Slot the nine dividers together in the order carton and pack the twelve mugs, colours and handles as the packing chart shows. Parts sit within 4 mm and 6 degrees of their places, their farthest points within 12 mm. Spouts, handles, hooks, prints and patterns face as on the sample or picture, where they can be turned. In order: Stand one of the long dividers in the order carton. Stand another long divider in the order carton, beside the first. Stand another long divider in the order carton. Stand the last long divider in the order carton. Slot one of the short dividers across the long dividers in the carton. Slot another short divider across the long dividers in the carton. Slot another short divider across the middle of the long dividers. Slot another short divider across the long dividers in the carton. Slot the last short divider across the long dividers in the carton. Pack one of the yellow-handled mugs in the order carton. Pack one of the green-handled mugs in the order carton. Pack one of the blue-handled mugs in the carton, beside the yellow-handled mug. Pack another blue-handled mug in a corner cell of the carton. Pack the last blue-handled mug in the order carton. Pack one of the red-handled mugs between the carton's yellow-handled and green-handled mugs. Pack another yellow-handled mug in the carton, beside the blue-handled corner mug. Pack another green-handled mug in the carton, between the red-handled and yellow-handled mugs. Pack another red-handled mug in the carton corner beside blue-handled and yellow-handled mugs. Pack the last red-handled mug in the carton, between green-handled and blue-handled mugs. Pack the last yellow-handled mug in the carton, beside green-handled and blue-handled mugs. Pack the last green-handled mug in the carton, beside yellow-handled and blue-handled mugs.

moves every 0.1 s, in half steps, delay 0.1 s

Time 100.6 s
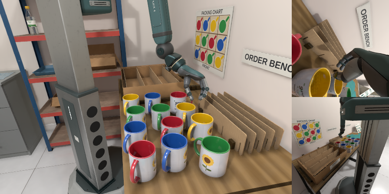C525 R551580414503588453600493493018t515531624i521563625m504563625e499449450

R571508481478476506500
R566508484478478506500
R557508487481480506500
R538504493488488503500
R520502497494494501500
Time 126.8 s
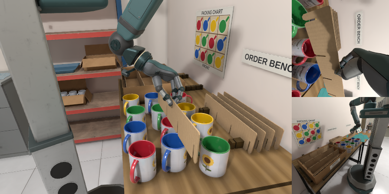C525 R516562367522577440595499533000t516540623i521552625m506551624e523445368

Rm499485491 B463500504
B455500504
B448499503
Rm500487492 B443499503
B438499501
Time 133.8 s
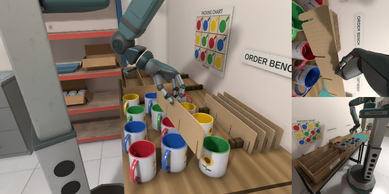C525 R520562372523577441594498534000t515540623i521551625m502551624e528445373

B503500500
hold
B501500500
hold
hold
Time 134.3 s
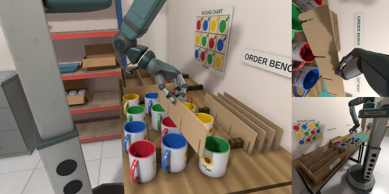C525 R521562372523577441594498534000t515540623i521551625m501551624e529445374

hold
hold
hold
hold
Rm504488493
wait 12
B500500508
B500500524
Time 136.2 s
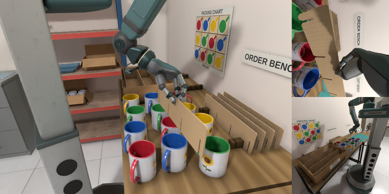C525 R521562372523577441594498534000t515540623i521551625m502551624e529445375

Ri497476486m504487492 B500500542
B500500555
R500500503 B500500560
B500500556
R500500500 B500500546
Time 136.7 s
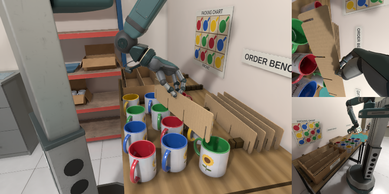C525 R524562388533577446586498551000t515540623i521551625m501551624e531445393

B500500530
hold
R500500497 B504500492
B510500474
B517499458
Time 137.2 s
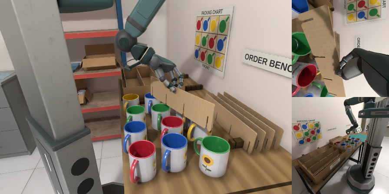C525 R524562393536577448583498555000t515540623i521551625m501551624e533445396

B522499446
B526499438
R501500498 B528498432
B529498430
B528498434
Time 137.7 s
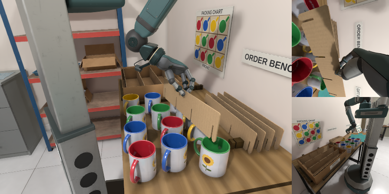C525 R531562384525577442593498538000t515540623i521551625m501551624e539445386

B525499441
B520499451
Rt502532483m504486492 B515499463
B509499478
B503500496
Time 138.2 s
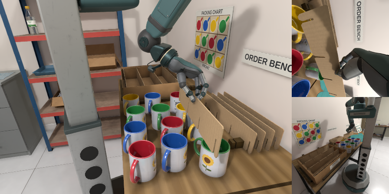C525 R537562372512577438599498517000t515540623i521551625m502551624e545445372

R499498502 B500500516
B500500534
R500500503 B500500545
B500500545
B500500533
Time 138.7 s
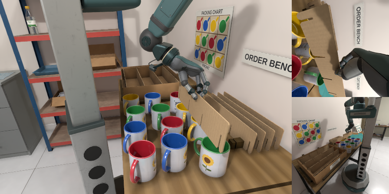C525 R540562379517577439597498525000t515540623i521551625m503551625e548445380

hold
R500500497
hold
R500500500
hold
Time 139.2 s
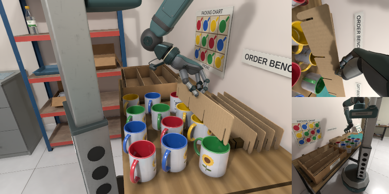C525 R541562383521577440595498530000t515540623i521551625m503551625e549445385

hold
hold
R502500507500498500500
R507500518500494500500
R515500541500484500500
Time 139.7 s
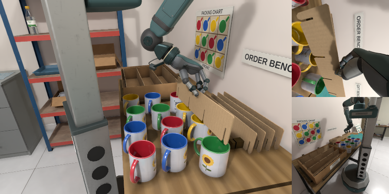C525 R542562385522577440595498532000t515540623i521551625m503551625e550445387

R522500564500474500500
R524502582501468498500
R523502594501466498500
R516502599501464498500
R511500600501462498500
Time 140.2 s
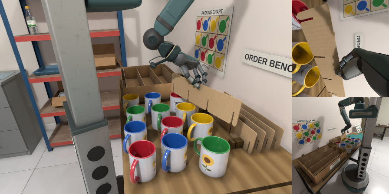C525 R548562407539577449581497558000t515540623i521551625m503551625e555446411

R503500600501462498500
R496500599501464498500
R489502599501464498500
R482502599501462498500
R473502597501462498500
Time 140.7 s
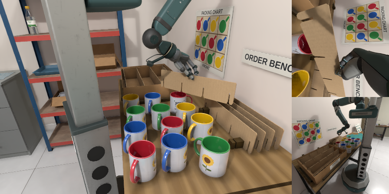C525 R547562431553576464559497580000t515540623i521551625m503551625e554447434

R467500595503464500500
R461500593503464500500
R456502589501464498500
R450502585501464498500
R444500583503464500500
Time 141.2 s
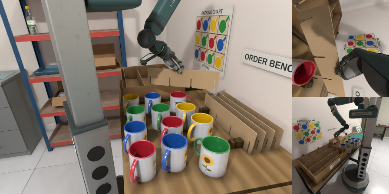C525 R537563457563576485528495596000t515540623i521551625m503551625e543448462

R436500580503462500500
R432502574500462500500
R427502568502464501500
R424502563503464500500
R426500552503466500500
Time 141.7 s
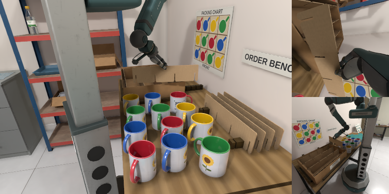C525 R517563479564576511491494599000t515540623i521551625m503551625e518450488

R433500543502470501500
R454500528502480501500
R476500515502490501500
R489500504500496500500
R496500502500498500500
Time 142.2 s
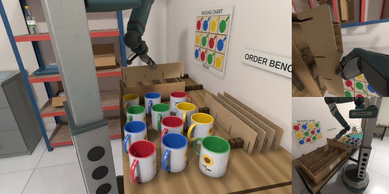C525 R507563486562576521475493597000t515540623i521551625m503551625e506450494

hold
R500500500
hold
R501506498499500502500t503533483i498475486
R500514500
R500516500496500502500
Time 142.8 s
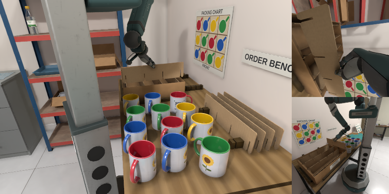C525 R507564486562576521475493597000t515540623i521551625m503551624e506451494

R502518501
R502520501
R500524500
R500534500
R500544500
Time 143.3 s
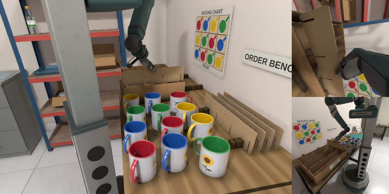C525 R507569486561577520475495597000t515540624i520551625m503551624e506454494

R498548499
R498546499
R500538500
R501528498
R501520498502502501500
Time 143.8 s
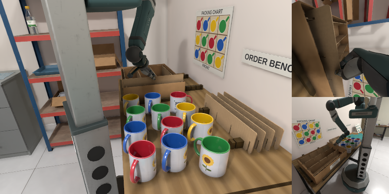C525 R507581486561577520475495597000t515540624i520551625m503551624e505465493

R500516497503502502500
hold
Ri499476486
R498506499500500500500
hold
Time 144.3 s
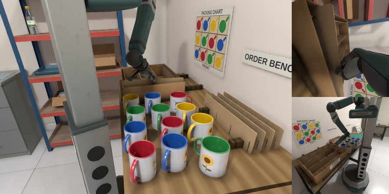C525 R507584486561577520476493597000t514540623i520551625m503551625e505469492

hold
R498506496501498498500
R496510495502496494500
R496518495502496494500
R496526495
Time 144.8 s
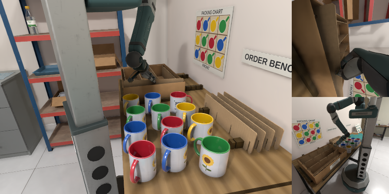C525 R507585486563574523475492596000t514540624i520551625m503551625e505472491

R495524496
R497516498t506534481i498477487m502489493
hold
hold
R497506500t505531485i498479489m501489494
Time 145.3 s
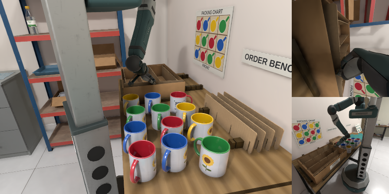C525 R507588486563574523474492596000t514540623i521551625m503552625e504474491

R496506502t502515495i499490496m501495498
Rt499499500i499500500m501500500
Rt499498500i500502500m501502500
Rt499496500i500504500m500504500
Rt500496499i500503499m500504499
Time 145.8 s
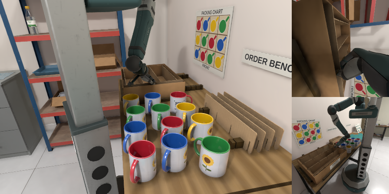C525 R506589486563574523474492596000t514538624i521554625m503554625e504475491

Rt500496500
Rt500496500i500502500
hold
R500498500t501488501i500509501m500509501
R500486500t501483501i500512500m500512500
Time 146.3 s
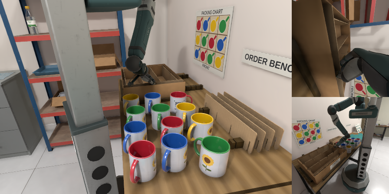C525 R506589486563574523474492596006t514535623i521557625m503557625e504475491

R500472500t502482501m500511500
R500462497t502487501m501505500
R501460496t501491501
R504474495501506506500t500503501
R506490492499510512500t499507500
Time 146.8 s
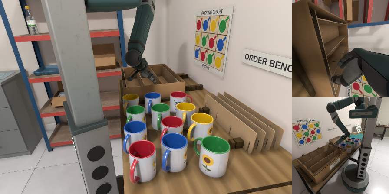C525 R506580486563575523474492596037t516516624i521568625m504569625e505467492

R508496486498516516500
R510500480499522522500
R508506479499524522500t500502500
R509512482499520519500
R506512489499514512500
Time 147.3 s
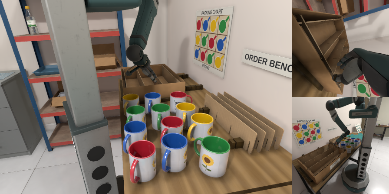C525 R508581481553584513491491599030t515524624i521569625m504569625e510464491

R502510494500506507500
R501516496
R501522498500500500500
R500524500
R500522500
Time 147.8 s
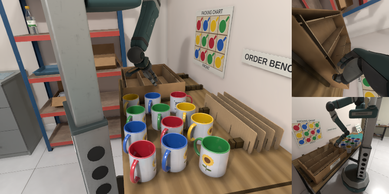C525 R508585479548587509499491600029t515524624i521569625m504569625e511466489

R500516500
R500508500i501501501
R500500500
R501490498i501502501
R503476500i501502501
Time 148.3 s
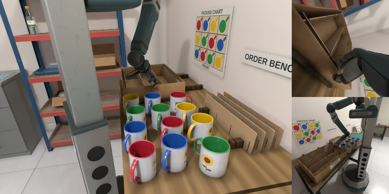C525 R508588480548587509498490600029t515524624i521568625m504569625e511469489

R502470501i500501500
R500480500
hold
hold
R501496498t500502500i500498500m500499500
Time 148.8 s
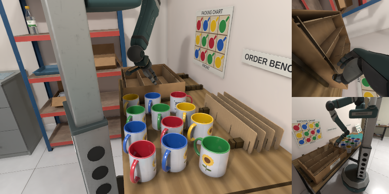C525 R508583480548587509498491600030t515524624i521570626m504569625e511464490

R505476496500502500500t500505500i500495500m500496500
R514460495500506500500t500505500i500495500m500496500
R533470489500512500500t500504500i500495500m500496500
R553488479498520499500t501509498i500494498m500498499
R567498470498526499500t500501500i500499500m500501500
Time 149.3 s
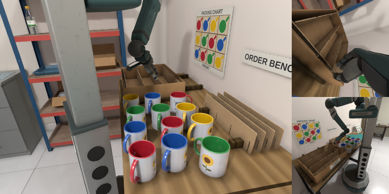C525 R512577479549587506503491600021t515529624i521565626m504565625e516459488

R572498464500528500500t501509497i500494498m500497499
R574498458498530499500t499497501i500502501m500501501
R573498452498530499500t500505499i500497499m500498500
R569498447498530499500t499495502i500503501m500500501
R567498443498530499500
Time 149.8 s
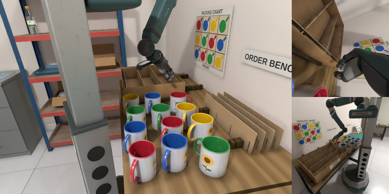C525 R531577468549587492529492595014t515534624i521561625m504564625e533455474

R564498438498530499500
R562498434498530499500t500498500
R558498428497530500500
R554498423497530500500
R550498420498530499500
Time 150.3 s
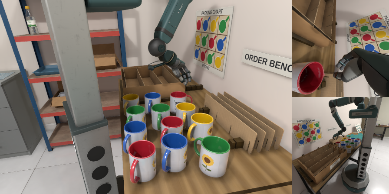C525 R548576451545587478555493584017t515531624i521563625m504563625e547451454

R546498415498530499500
R541498411497530500500
R536498407497530500500
R530498405498530499500
R524498403499530502500
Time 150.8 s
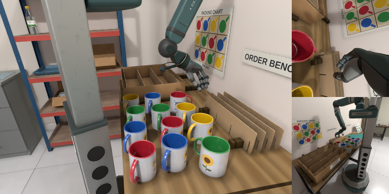C525 R560576428537586465576494565018t515531624i521563625m504563625e555448430

R519498400499530502500
R513498398497530500500
R507498396498530499500
R501498394497530500500
R494498394499530502500
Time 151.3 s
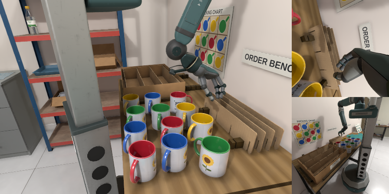C525 R564575398524586455592495539018t515530624i521563625m504563625e554445400

R490498393499530502500
R483496393497530500500
R476498395497528500500
R471498404499526502500
R470498416499524502500
